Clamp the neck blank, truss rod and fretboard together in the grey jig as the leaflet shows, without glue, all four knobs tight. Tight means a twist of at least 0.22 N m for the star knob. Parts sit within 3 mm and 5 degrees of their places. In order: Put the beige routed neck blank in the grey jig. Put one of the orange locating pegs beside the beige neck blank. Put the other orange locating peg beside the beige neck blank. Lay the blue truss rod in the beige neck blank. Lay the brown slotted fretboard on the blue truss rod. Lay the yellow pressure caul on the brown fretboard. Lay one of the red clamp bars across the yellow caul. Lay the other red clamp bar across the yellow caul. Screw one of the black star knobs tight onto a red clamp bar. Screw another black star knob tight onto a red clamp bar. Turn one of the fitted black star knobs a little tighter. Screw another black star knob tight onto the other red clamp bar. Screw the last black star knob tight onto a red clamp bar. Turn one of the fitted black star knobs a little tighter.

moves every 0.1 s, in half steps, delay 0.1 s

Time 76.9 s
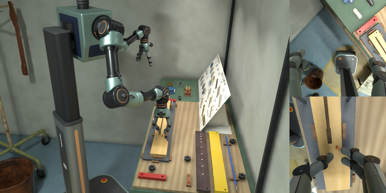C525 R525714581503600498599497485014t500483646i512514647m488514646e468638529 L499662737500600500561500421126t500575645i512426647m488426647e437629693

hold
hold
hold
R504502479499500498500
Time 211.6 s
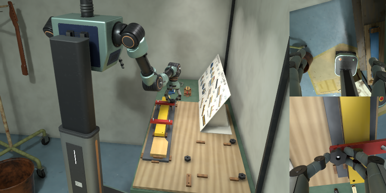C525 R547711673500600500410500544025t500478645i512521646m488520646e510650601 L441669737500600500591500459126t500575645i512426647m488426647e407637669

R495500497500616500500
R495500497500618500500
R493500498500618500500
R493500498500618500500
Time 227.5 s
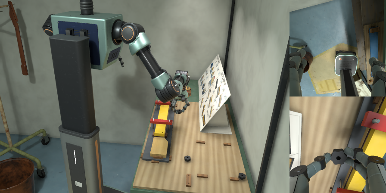C525 R552707630500600506402501481026t500478645i512521647m488522647e527639549 L441666737500600500591500459126t500575645i512426647m488426647e407634669

R434496587502460499500t500512496i500491497m500489497
R435496588502460499500
R436498593504458499500
R439498593504458499500
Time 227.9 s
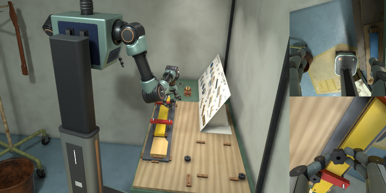C525 R539706649499600507412502453026t500478645i512521646m488522647e510652568 L441666737500600500591500459126t500575645i512426647m488426647e407634669

R439498593504458499500
R442498593503458497500
R449500583503462497500
R459498564503472497500
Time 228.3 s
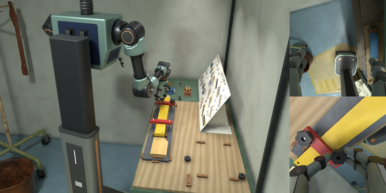C525 R525705671497600509433504426026t500478645i512521646m488522647e494654593 L441667737500600500591500459126t500575645i512426647m488426647e407634669

R473498540503482500500
R488500517503492500500
hold
hold
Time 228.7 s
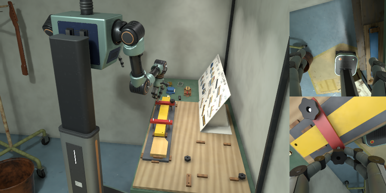C525 R522705677496599510439506421026t500478645i512521646m488522647e492653597 L441666737500600500591500459126t500575645i512426647m488426647e407634669

hold
hold
hold
R497502500
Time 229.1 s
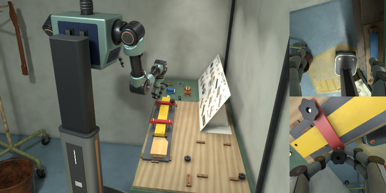C525 R522705677496599510439506421026t500478645i512521646m488522647e492653597 L441667737500600500591500459126t500575645i512426647m488426647e407634669

R499502498
R499502498
hold
hold
R498508501
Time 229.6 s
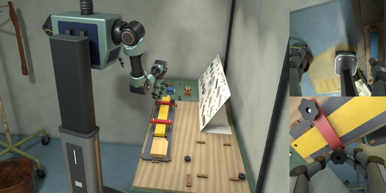C525 R523706676496599510439506421026t500478645i512521646m488522647e492653597 L441666737500600500591500459126t500575645i512426647m488426647e407634669

R498516501500500503500
R500520500
R499522498 L497502500
R499522496t500514496i500491498m500488497
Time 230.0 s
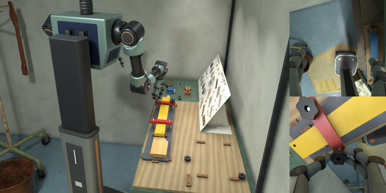C525 R523707677495599511439505421026t500478645i512520646m488522646e493652598 L441666737500600500591500459126t500575645i512426647m488426647e407634669

Rt500515495i500490498m500486496
Rt500516494i500492498m500485495
Rm500484495
hold
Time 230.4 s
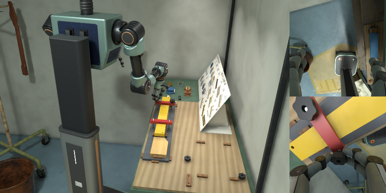C525 R523709677495599510439505421024t500479645i512518646m488523647e493652598 L441666737500600500591500459126t500575645i512426647m488426647e407634669

R497506497500500500500
R497506497503500503500
R497504497505500503500
R497504497507500505500
R499504496508500507500
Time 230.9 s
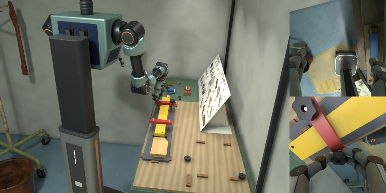C525 R523709677493599513439506421024t500479645i512518646m488523647e494653596 L441667737500600500591500459126t500575645i512426647m488426647e407634669

R499504496509500508500
R499504496508500507500
R499504496508500507500
R497502497505500506500
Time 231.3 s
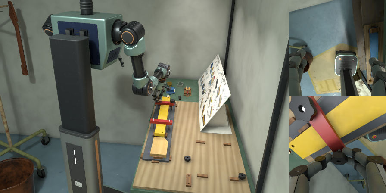C525 R523709677487597519438507422024t500479645i512518646m488523647e497653592 L441666737500600500591500459126t500575645i512426647m488426647e407634669

R497502497504500505500
hold
hold
hold
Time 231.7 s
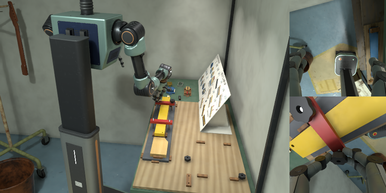C525 R523709676485597521438507422024t500479645i512518646m488523647e498653591 L441666737500600500591500459126t500575645i512426647m488426647e407634669

R499504498501500502500
R499504498504500502500
R499502498507500505500
R499502498509500508500
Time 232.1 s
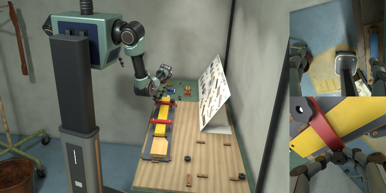C525 R523709676484596523438508422024t500479645i512518646m488523647e499653590 L441666737500600500591500459126t500575645i512426647m488426647e407634669

R500504497509500508500
R500504497509500508500
R500502497510500510500
R499504496510500510500m500483494
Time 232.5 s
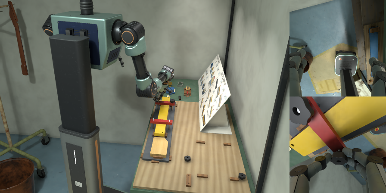C525 R524710676477593529437509423024t500479645i512518646m488523647e503653586 L441666737500600500591500459126t500575645i512426647m488426647e407634669

R499504498509500508500
R499504498509500508500
R500502497509500508500
R500502497509500508500
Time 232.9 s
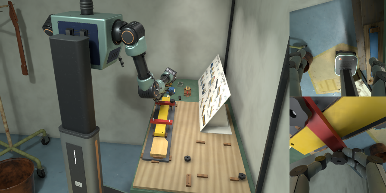C525 R524710676471589536437510423024t500479645i512518646m488523646e505653583 L441666737500600500591500459126t500575645i512426647m488426647e407634669

R499502498507500505500
R499504498505500503500
hold
hold
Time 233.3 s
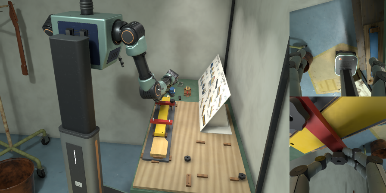C525 R524710676468586540436511424024t500480645i512518646m488523646e507653581 L441666737500600500591500459126t500575645i512426647m488426647e407634669

hold
Rt500507498i500497499m500491498
Rt500499500i500499500m500499500
Rt500498500i500501500m500501500
Rt500497500i500503500m500502500
Rt500497500i500504500m500503500
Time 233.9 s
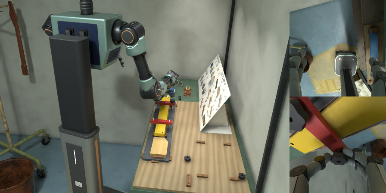C525 R524711676468586540436511424028t500477645i512519646m488526647e507653581 L441666737500600500591500459126t500575645i512426647m488426647e407634669

Rt500493500i500510500m500507500
hold
Rt500495501m500503500
Ri500503501m500499500
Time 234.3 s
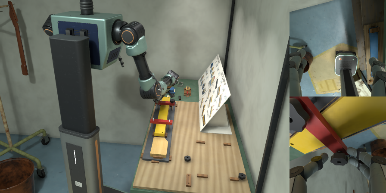C525 R524711676468586540436511424041t500471645i512528646m488531647e507653581 L441666737500600500591500459126t500575645i512426647m488426647e407634669

hold
R497500500497500497500t500499500
R496500501492500493500
R494498502487500490500
R493498503483500485500
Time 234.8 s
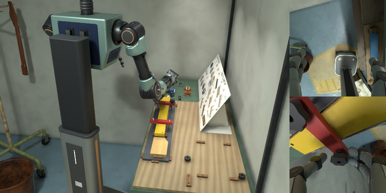C525 R524711676470588536437510423044t500469646i512530647m488530647e505653584 L441666737500600500591500459126t500575645i512426647m488426647e407634669

R494496502479500484500
R493498503476500480500
R493498503476500480500
R493498503476500480500
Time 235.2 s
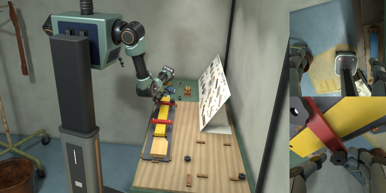C525 R523710676482596522438506422044t500469646i512530647m488530647e499653592 L441667737500600500591500459126t500575645i512426647m488426647e407634669

R494498502476500480500
R493498501476500480500
R493498501479500484500
R494498502484500487500
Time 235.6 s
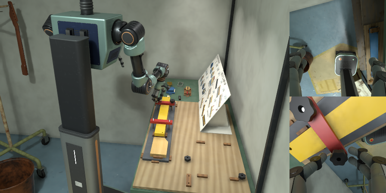C525 R523710677493599508438502421044t500469646i512530647m488530647e494652598 L441667737500600500591500459126t500575645i512426647m488426647e407634669

R496500501491500492500
hold
R496500498499500498500
R497500500
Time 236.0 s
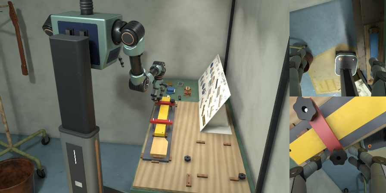C525 R523710677500600500438500421044t500469646i512530647m488530647e491651603 L441667737500600500591500459126t500575645i512426647m488426647e407634669

hold
Rt500506500i500494500m500494500
hold
Rt500506500i500494500m500494500
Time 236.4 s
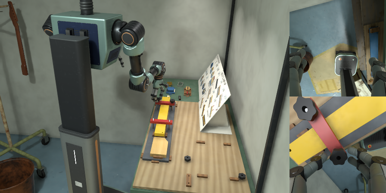C525 R522710677500600500438500421038t500471646i512527647m488527647e491651603 L441667737500600500591500459126t500575645i512426647m488426647e407634669

Rt500506500i500494500m500494500
Rt500506500i500494500m500494500
Rt500503500i500499500m500494500
Rt500508497i500493498m500494498
Rt500516494i500487496m500489496
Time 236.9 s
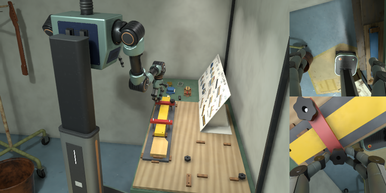C525 R522710677500600500438500421027t500477646i512523647m488521647e491651603 L441666737500600500591500459126t500575645i512426647m488426647e407634669

Ri500486495m500488495
Rt500516494i500486495m500487496
R499500498500526500500m500488496
R499500498500570500500
R499500498500604500500
R497500497502616499500
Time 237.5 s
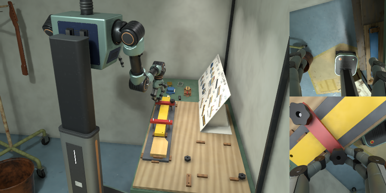C525 R522710677500600500422500437026t500478645i512522647m488520647e491651603 L441666737500600500591500459126t500575645i512426647m488426647e407634669

R497500497499614498500t500519492i500484494m500486495
R496500498500618500500t500516494i500486496m500488496
R496500498500618500500t500519493i500484495m500487496
R495500497500616500500t500521491i500483494m500485495
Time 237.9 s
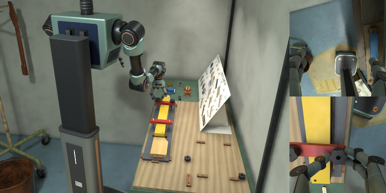C525 R523710677500600500401500516026t500478645i512522647m488520646e491651603 L441667737500600500591500459126t500575645i512426647m488426647e407634669

R493500498500616500500t500523491i500482494
R494500499500618500500
R494500499500616500500
R493498501500618500500t500522491
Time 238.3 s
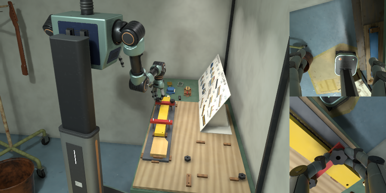C525 R523710676500600500446500584025t500478645i512521647m488520646e491651603 L442666737500600500591500459126t500575645i512426647m488426647e407634669

R493500501502616499500
R494500502502616499500
R494498502502616499500
R493500503500616500500
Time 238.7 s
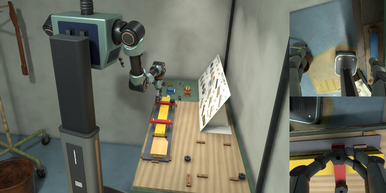C525 R523710676500600500538500592025t500478645i512521647m488520646e491651603 L441666737500600500591500459126t500575645i512426647m488426647e407634669

R494500505500616500500
R495498504502618499500
R495498504502616499500
R497500505502614499500
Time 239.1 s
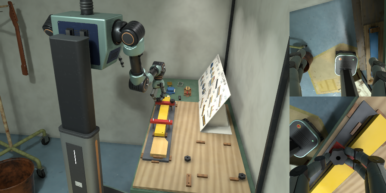C525 R522710676500600499594500533025t500478645i512521647m488520646e490651603 L441666737500600500591500459126t500575645i512426647m488426647e407634669

R497500505502618499500
R498498504502616499500
R498500504502616499500
R501500504502618499500
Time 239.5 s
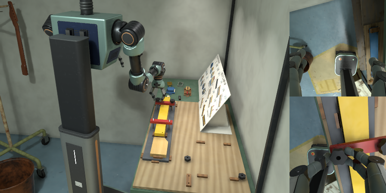C525 R522710676500600499587500451025t500478645i512522647m488520646e490651603 L441666737500600500591500459126t500575645i512426647m488426647e407634669

R500498503502618499500
R500500503502614499500
R501500502502616499500
R501498502502604499500
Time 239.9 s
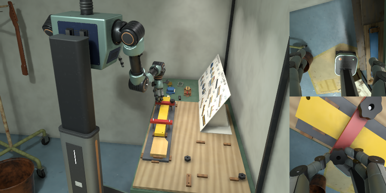C525 R522710677500600500532500405025t500478645i512522647m488520646e490651603 L441666737500600500591500459126t500575645i512426647m488426647e407634669

R500500500500562500500
hold
hold
R500498500t500520492i500483494m500486495
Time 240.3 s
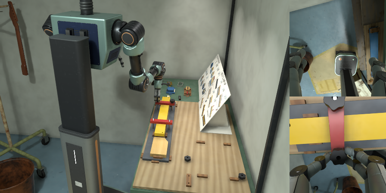C525 R522710677500600500484500401025t500478645i512522647m488520646e491651603 L441666737500600500591500459126t500575645i512426647m488426647e407634669

R500498500502498499500t500509497i500492498m500493498
R500498500502494499500t500499500i500501500m500501500
R500498500500482500500t500498500i500502500m500501500
R499500498500446500500t500497500i500502500m500502500
R499500498500408500500t500497500i500503500m500503500
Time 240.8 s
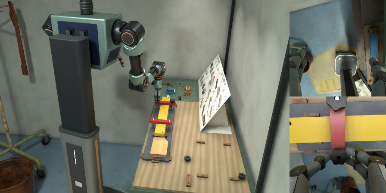C525 R522710677500600500490500401029t500476646i512524647m488522647e491651603 L441666737500600500591500459126t500575645i512426647m488426647e407634669

R497500500500388500500t500495500i500505500m500506500
R496500498500384500500i500504500m500507500
R494502499500382500500t500497500m500504500
R495502497500382500500
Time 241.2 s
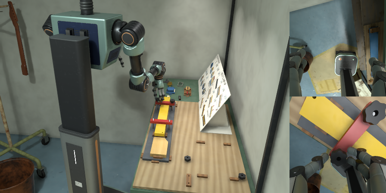C525 R522710677500600500559500419039t500472646i512528647m488528647e491651603 L441667737500600500591500459126t500575645i512426647m488426647e407634669

R496500498502384499500m500499500
R497500497500384500500
R497500497500386500500
R497500497500384500500
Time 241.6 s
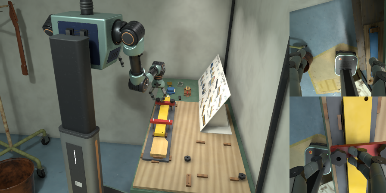C525 R522710677500600500600500491041t500471646i512529647m488529647e490651603 L441666737500600500591500459126t500575645i512426647m488426647e407634669

R497502497500384500500
R497502497500384500500
R499500498500384500500
R499500498500386500500
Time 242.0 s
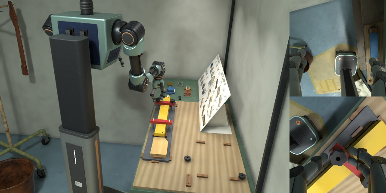C525 R522710676500600500566500575041t500471646i512529647m488528647e490651602 L441667737500600500591500459126t500575645i512426647m488426647e407634669

R499500498500384500500
R499502498500386500500
R499500498500386500500
R499500498500386500500
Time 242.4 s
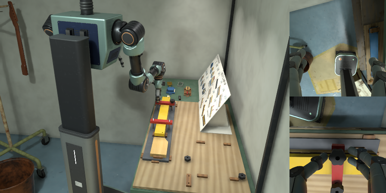C525 R522710676500600500488500599041t500471646i512529647m488528647e491651602 L441667737500600500591500459126t500575645i512426647m488426647e407634669

R497500500500382500500
R497500500500384500500
R497500500500384500500
R500500500500386500500
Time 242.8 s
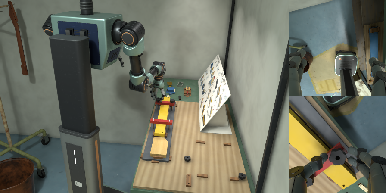C525 R522710676500600500424500565041t500471646i512529647m488528647e491651603 L441666737500600500591500459126t500575645i512426647m488426647e407634669

R498500501500386500500
R497500500500384500500
R497500500500386500500
R497500500502384499500
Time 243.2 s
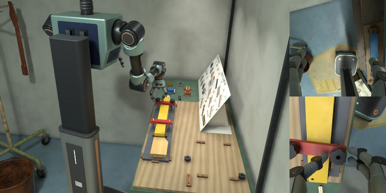C525 R523710677500600500403499476041t500471646i512529647m488528647e491651603 L441667737500600500591500459126t500575645i512426647m488426647e407634669

R497500500502388499500
R496502498500416500500
R497502500500462500500
R497500500
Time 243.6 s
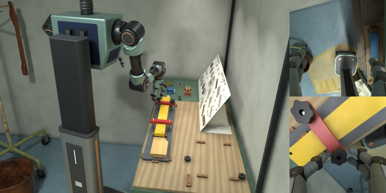C525 R523710677500600500439500421041t500471646i512529647m488528647e491651603 L441666737500600500591500459126t500575645i512426647m488426647e407634669

hold
hold
hold
Rt500505500i500493500m500494500
hold
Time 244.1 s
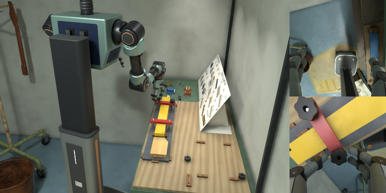C525 R523710677500600500440500420041t500471646i512529647m488528647e491651603 L441667737500600500591500459126t500575645i512426647m488426647e407634669

Rt500505500m500494500
Rt500505500i500493499m500494499
Rt500505500i500499499m500499499
Rt500502499i500497499m500497499
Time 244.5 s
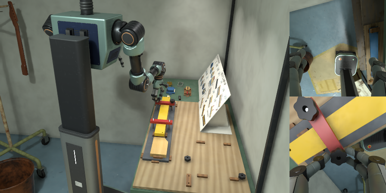C525 R523710677500600500439500420029t500477646i512524647m488523647e491651603 L441666737500600500591500459126t500575645i512426647m488426647e407634669

Rt500510496i500490497m500491497
Rt500517493i500484495m500484495
R497500500500514500500t500521491i500481493m500482494
R499500498500556500500t500520492
R500500497500596500500t500516494i500485495m500486496
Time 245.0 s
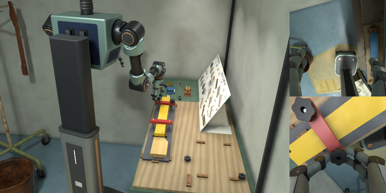C525 R522710677500600500427500431026t500478645i512522647m488521646e491651603 L441666737500600500591500459126t500575645i512426647m488426647e407634669

R500500497499614498500t500514495i500487496m500489497
R499500496499618498500t500516494i500485495m500487496
R497500497502616499500t500518493i500483495m500485495
R497500497502618499500t500517493i500484495m500486495
